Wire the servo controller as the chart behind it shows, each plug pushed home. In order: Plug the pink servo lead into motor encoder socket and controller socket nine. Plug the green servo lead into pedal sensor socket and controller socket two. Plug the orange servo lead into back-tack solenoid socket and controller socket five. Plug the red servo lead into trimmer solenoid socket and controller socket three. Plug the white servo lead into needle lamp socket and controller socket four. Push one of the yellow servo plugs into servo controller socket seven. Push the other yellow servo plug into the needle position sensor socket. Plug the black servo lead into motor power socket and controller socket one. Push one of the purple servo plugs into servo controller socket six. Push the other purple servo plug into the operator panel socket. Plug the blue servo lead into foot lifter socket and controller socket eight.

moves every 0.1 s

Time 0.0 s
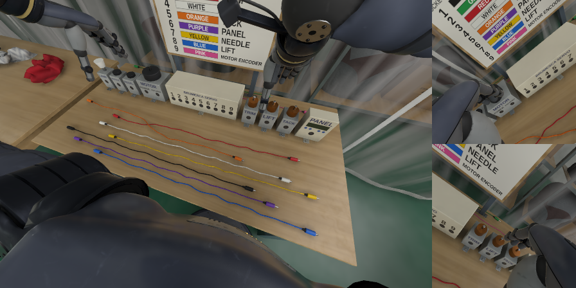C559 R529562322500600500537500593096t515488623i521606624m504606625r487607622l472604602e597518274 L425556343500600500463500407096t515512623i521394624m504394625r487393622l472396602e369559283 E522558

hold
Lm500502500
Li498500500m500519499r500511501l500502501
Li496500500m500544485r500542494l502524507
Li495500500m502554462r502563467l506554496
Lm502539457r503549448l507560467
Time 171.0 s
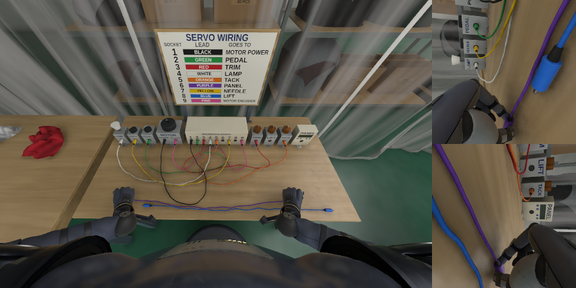C555 R588674291571570504500494600003t514533625i516558626m507543574r491541566l479539559e617604228 L389674293429571505499505400002t513466625i515441627m506457574r490460566l478461560e367591234 E500554

R501481501498497499500t502509498i502491497m500500498r500500498l500500499 L502482500499503500500t502489496i502512495m500500497r500500497l501500497
R503474507496493496500t501509498i501494498m500500497r500500497l500500497 L511474506500507500500t501489497i501509497
R506472513495489495500t500507498i500495498m500500497 L522472512500511500500t501493498i501506498m500500497r500500497l500500497
R508475520494487494500m500500497r499500497l501500498 L532475518500514500500m500500497r500500497
R510480523493486493500m500500497l501501498 L539479521500515500500m500500497l500499498
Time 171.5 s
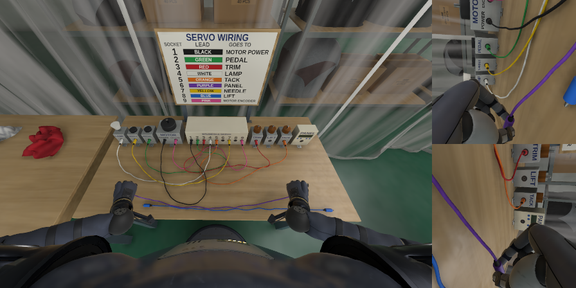C555 R591661296575566510484503599002t514533624i516557626m507543571r490540562l479540556e624595233 L398661298431571515483504402002t514466625i516441626m506456570r490460562l479461556e365586235 E500554

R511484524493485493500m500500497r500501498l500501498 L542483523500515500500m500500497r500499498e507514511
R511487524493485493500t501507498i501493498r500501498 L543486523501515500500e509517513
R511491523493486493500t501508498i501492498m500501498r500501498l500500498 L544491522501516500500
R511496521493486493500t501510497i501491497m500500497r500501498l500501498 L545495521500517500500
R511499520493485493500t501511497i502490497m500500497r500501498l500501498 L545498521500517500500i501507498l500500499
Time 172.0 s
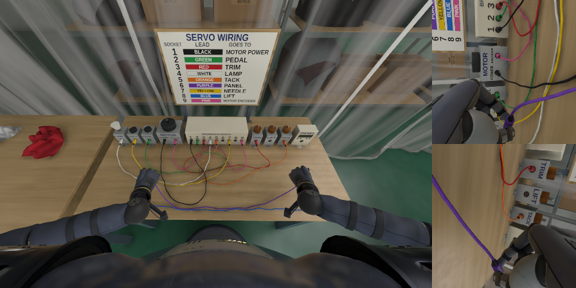C555 R597655309579557523460520589002t514533624i516557626m507544566r490542559l478541553e629585238 L422655310438570535455505411002t514466625i516441626m506456567r490459560l479460554e371596241 E500554

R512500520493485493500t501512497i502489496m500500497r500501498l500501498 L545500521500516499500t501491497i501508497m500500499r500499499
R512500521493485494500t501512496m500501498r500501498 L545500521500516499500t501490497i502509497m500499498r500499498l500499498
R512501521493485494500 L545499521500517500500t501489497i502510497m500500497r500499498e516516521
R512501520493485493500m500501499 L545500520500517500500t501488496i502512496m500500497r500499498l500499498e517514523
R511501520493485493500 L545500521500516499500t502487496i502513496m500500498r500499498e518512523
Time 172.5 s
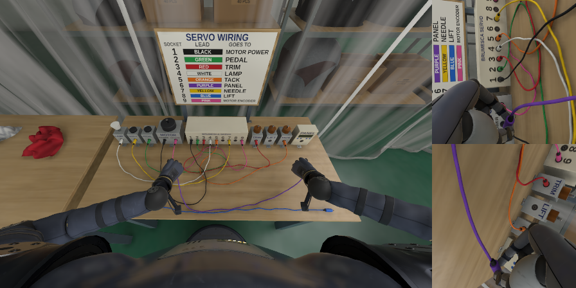C555 R604655321577551538441538571000t514539622i517551624m507545563r490543556l478542551e631578241 L448655322451570552430504429001t513465624i516442626m506456565r490458558l478458552e380607251 E500554

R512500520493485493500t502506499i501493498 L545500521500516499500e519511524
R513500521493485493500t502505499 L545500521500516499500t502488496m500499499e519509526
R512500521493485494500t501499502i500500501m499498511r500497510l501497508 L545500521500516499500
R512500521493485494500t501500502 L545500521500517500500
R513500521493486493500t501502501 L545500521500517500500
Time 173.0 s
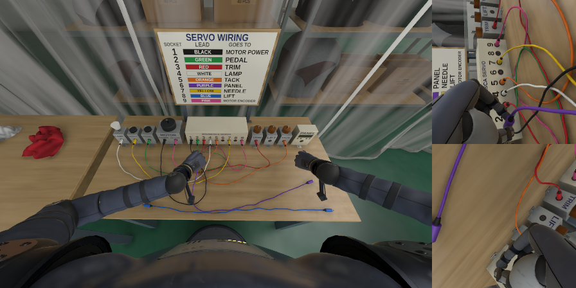C555 R610655333571547552430554546000t515538624i517552625m506543572r490540564l479539558e632575244 L474655335469570564412504453002t513465624i517442626m507455563r490457556l478458551e392612266 E500554

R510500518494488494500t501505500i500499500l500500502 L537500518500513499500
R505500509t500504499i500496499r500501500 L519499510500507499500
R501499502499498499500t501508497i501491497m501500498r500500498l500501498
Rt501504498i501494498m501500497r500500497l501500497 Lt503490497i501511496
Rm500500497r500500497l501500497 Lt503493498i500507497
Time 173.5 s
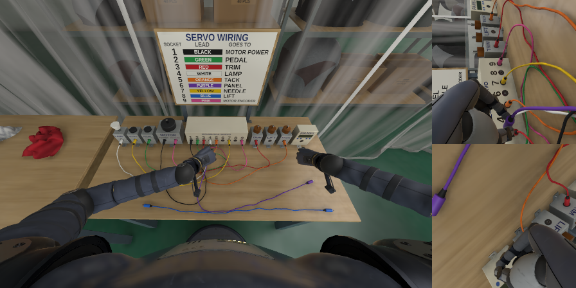C555 R613655338568546557429561535000t515540624i517551625m507543572r490540564l479539557e632575246 L484655339478570568407505465002t513465624i517442626m507455563r490457556l478458551e397612272 E500554

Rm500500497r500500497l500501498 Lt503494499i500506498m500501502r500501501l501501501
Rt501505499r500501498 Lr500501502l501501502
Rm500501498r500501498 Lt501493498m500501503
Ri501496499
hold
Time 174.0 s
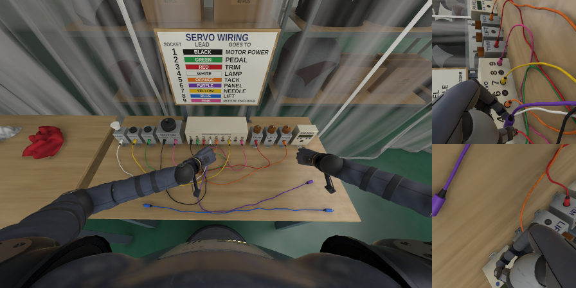C555 R613655338568546557429561535000t515540624i517551626m506544568r490541561l479540555e632575246 L484655339478570568407505465002t515465624i516441626m507456566r490458559l479459553e397612272 E500554

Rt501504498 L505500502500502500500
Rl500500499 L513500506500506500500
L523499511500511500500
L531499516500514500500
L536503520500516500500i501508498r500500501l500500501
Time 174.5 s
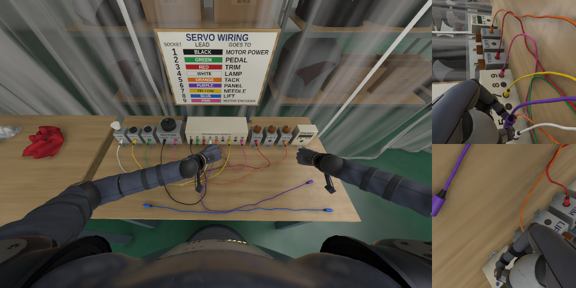C555 R613655338568546557429561535000t515539624i517551625m506544568r490541561l478540555e632575246 L491655343486570570403505476002t514465624i516441626m507456566r490458559l479459553e401610279 E500554

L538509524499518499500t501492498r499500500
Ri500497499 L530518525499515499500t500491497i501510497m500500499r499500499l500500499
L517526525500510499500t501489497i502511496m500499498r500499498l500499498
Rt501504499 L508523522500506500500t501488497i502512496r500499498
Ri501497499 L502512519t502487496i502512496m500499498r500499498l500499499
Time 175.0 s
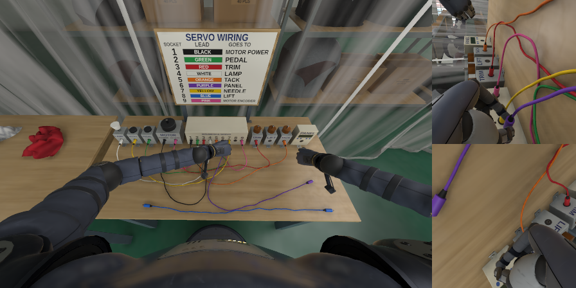C555 R613655338568546557429561535000t515539624i517551625m506544568r490541561l478540555e632575246 L507664357504571571400505501002t514465624i516442626m507455565r490457557l478458552e413605292 E500554

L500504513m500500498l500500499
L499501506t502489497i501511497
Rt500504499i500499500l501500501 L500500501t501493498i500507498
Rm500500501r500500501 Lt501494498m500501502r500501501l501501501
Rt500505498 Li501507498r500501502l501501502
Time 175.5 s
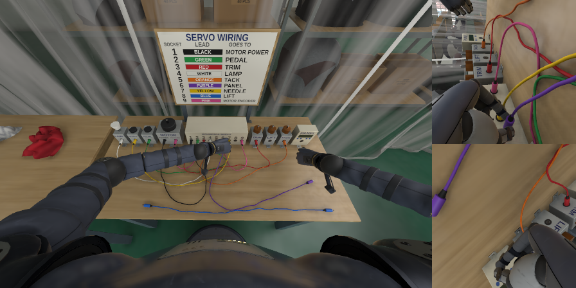C555 R613655338568546557429561535000t514539624i517551626m506544568r490541561l479540555e632575246 L507666361504571571400505502002t514466624i516442626m507455563r490457556l478459551e415604294 E500554

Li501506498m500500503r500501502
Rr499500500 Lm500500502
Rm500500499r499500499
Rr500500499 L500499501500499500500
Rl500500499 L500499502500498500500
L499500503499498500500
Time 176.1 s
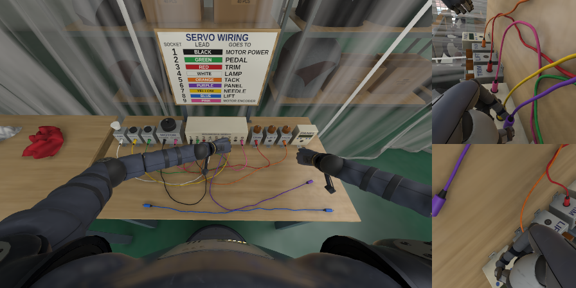C555 R613655338568546557429561535000t514540624i517551626m506544568r490541561l479540555e632575246 L507665361504571571400505501002t514466624i516441626m507456566r490458558l478459553e415604294 E500554

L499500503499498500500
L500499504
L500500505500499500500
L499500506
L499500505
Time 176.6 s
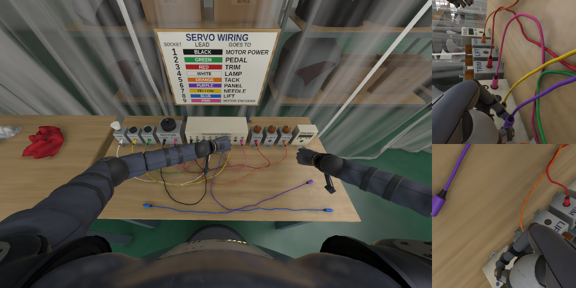C555 R613655338568546557429561535000t514540624i517551626m506544568r490541561l479540555e632575246 L507665363502571570400505498002t514466624i516441626m507456566r490458558l478459553e416604295 E500554

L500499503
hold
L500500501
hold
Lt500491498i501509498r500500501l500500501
